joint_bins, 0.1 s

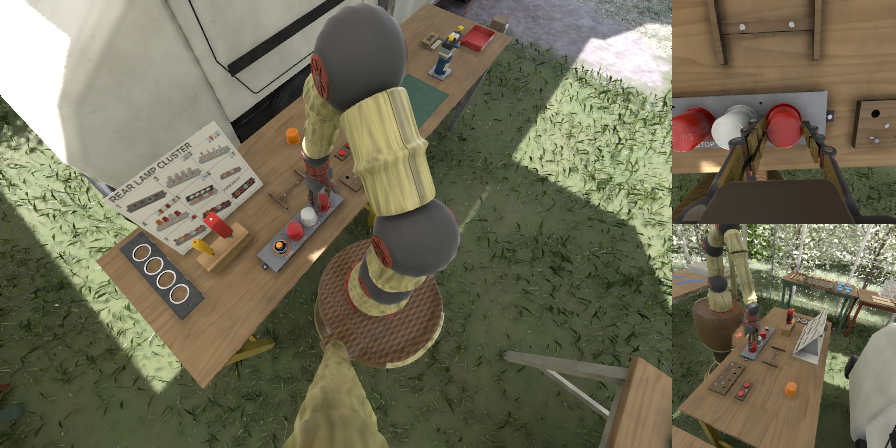R joints 11 3 42 112 0 22 -24, 422 -78 65, 0 0 -100, 23 -97 0, 55. Torso joints 270. Base. Camera 22 155 897, 31 -24 -92, -60 -80 0

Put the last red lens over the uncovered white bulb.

129 128 128 128 130 128 125 128 128 128 128 128
